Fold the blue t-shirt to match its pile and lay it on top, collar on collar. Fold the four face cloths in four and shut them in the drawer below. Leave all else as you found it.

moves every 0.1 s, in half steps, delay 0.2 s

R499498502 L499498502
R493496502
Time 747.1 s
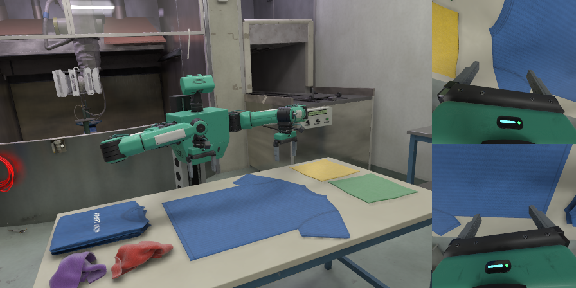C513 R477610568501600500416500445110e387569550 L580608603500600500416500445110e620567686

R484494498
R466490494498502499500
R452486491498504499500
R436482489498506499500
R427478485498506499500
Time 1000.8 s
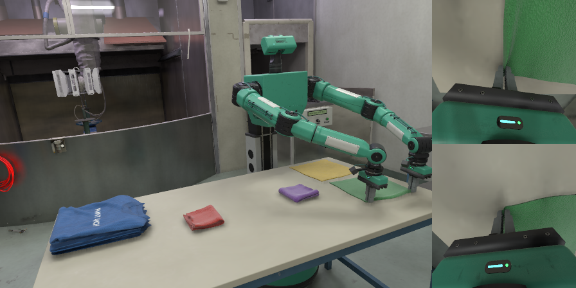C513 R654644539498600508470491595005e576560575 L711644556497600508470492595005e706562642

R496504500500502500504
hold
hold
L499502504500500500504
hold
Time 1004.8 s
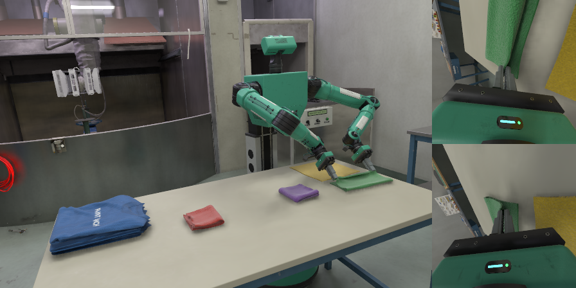C513 R640639594523565427481576562003e573559573 L696639611523565427481576562004e739567716

hold
L497498501
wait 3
L500500500
R498500499
hold
hold
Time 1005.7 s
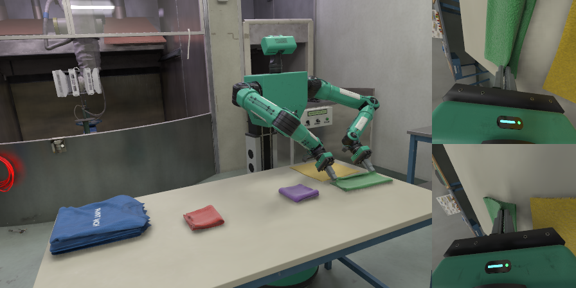C513 R640639594523564427481577561003e573559573 L696639611523564427481577561004e739567716

hold
R497498501500500500521 L497496501500500500520
hold
hold
hold
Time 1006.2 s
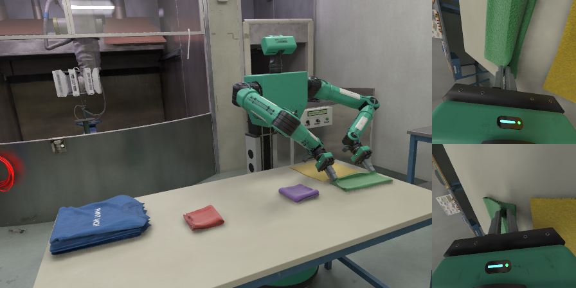C513 R640639594523564427481577561024e573559573 L696639612523564427481576561024e739567716

hold
R497498501
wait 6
R495494507 L495494509
R493492512502500501500 L494490517502500501500
R492488521504500501500 L489482528506500500500e506480507
R490484526506500502500 L487476536510500502500
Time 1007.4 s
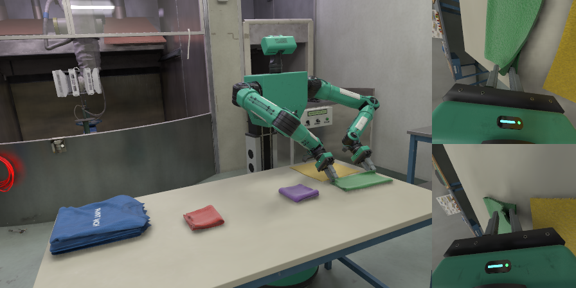C513 R640639595523564427481576561024e573559573 L696639613523565427481576562024e740566717

R489476530509500504500 L489470528515500506500
R490472526514500503500 L492466521523500507500
R494472517518500504500 L494462511525500507500
R495476509517500506500 L495464509525500507500
R496476505517500506500 L495468507525500507500
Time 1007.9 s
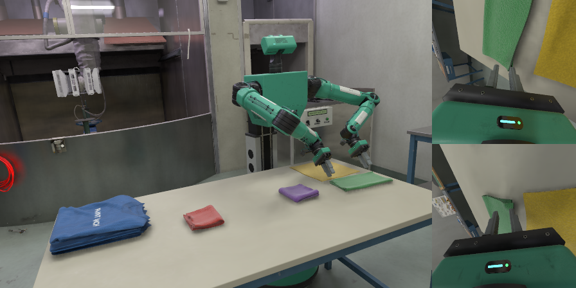C513 R638633601521571433478570568024e572556572 L694632619520575437478566572024e742558718

R496476505518500504500 L495470507525500507500
R495478507519500505500 L496476505522496508500
R495478507519500505500 L496480505519490512500
R496478505518500504500 L497484503515484512500
R497480503517500506500 L499486502513480511500
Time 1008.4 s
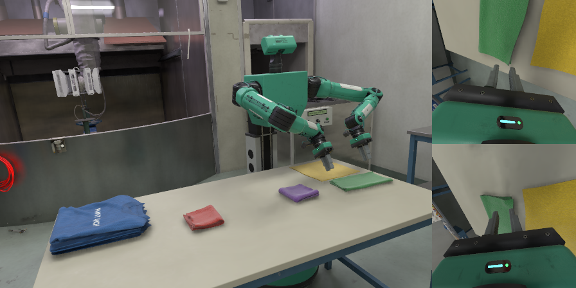C513 R637628603517583447475556579024e566552569 L693624621514588455471547584024e744552714

R494482504519500507500 L499486497514480509500
R491482501519500505500 L499486497513480511500
R487480499518498504500 L500488496511480511500
R482480496517498506500 L501488496511480511500
R477482493517498506500 L500488494513480511500
